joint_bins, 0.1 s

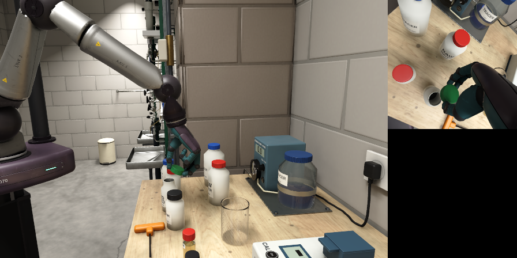R joints -25 36 18 91 -12 42 3, 444 328 139, -31 -26 -91, 65 64 -41, 33, tips 16 23 124, 24 71 126, 6 71 125, -10 43 56, -22 42 51. Torso joints 779. Camera 956 -213 406, -62 76 -20, 77 63 -2

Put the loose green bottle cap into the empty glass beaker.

128 129 124 125 126 120 133 48 128 128 128 128 128 128 128 128 128 128 128 128 128 128 128 128
